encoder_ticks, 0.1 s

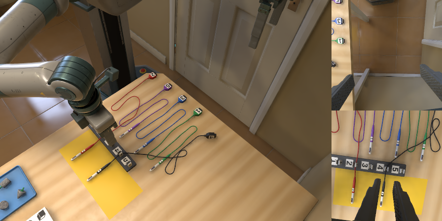R joints 70 78 -54 104 93 -103 126, 505 -528 970, 2 8 -100, 98 -17 1, 24. L joints 111 4 -94 59 -71 98 -124, 690 -20 1107, 0 0 -100, 0 100 0, 128. Torso joints 645. Camera 857 -701 1604, -36 45 -82, 78 62 -1
2841,2931,1429,3229,3107,875,3478,24,3306,2097,979,2724,1239,3166,635,128,645

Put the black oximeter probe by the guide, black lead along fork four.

2859,2920,1423,3233,3113,864,3496,24,3307,2096,979,2724,1239,3167,635,128,645
